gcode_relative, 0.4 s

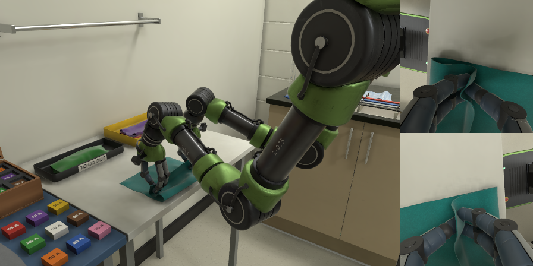R 577 -108 23, -17 0 -98, -98 9 17, 0, tips 0 -12 143, 12 -3 144, -12 -3 144. L 579 75 23, -17 0 -99, 98 8 -17, 0, tips 0 6 145, 12 -2 147, -12 -3 147. Base. Camera -16 733 549, 52 -77 -37, -82 -57 2

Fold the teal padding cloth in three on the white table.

T1 G91 G1 X7.1 Y-0.6 Z-1.2 A0.0 B0.0 C0.0 S19.6
T1 M100 (thumb) 0.0 -17.5 5.3
T1 M100 (index) 0.0 21.7 4.2
T1 M100 (middle) 0.0 22.5 4.3
T2 G91 G1 X7.7 Y-0.2 Z-1.2 A0.0 B0.0 C0.0 S18.6
T2 M100 (thumb) 0.0 26.3 6.2
T2 M100 (index) 0.0 -24.3 4.2
T2 M100 (middle) 0.0 -23.1 4.4
